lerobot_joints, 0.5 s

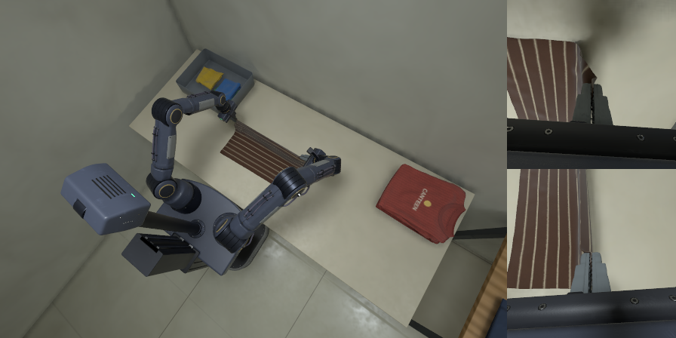R joints 8 54 -25 72 47 68 -140, 574 -245 161, 11 67 -73, 99 -1 13, 2. L joints -10 49 -21 84 7 41 80, 576 206 156, 13 -14 -98, 99 0 13, 2. Torso joints 590. Base. Camera 151 -401 1341, 19 27 -94, 56 -82 -13
{"right_j1.pos": 7.8, "right_j2.pos": 54.2, "right_j3.pos": -24.8, "right_j4.pos": 72.4, "right_j5.pos": 47.1, "right_j6.pos": 68.3, "right_j7.pos": -140.2, "right_grip.pos": 2, "left_j1.pos": -9.9, "left_j2.pos": 48.9, "left_j3.pos": -21.2, "left_j4.pos": 83.6, "left_j5.pos": 7.0, "left_j6.pos": 41.2, "left_j7.pos": 79.7, "left_grip.pos": 2, "t1.pos": 589.9, "forward.pos": 0.0, "left.pos": 0.0, "turn_left.pos": 0.0}

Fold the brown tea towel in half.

{"right_j1.pos": 7.8, "right_j2.pos": 54.3, "right_j3.pos": -24.7, "right_j4.pos": 72.1, "right_j5.pos": 47.1, "right_j6.pos": 68.1, "right_j7.pos": -140.5, "right_grip.pos": 1, "left_j1.pos": -9.8, "left_j2.pos": 49.0, "left_j3.pos": -21.1, "left_j4.pos": 83.5, "left_j5.pos": 7.1, "left_j6.pos": 40.9, "left_j7.pos": 79.6, "left_grip.pos": 0, "t1.pos": 589.9, "forward.pos": 0.0, "left.pos": 0.0, "turn_left.pos": 0.0}
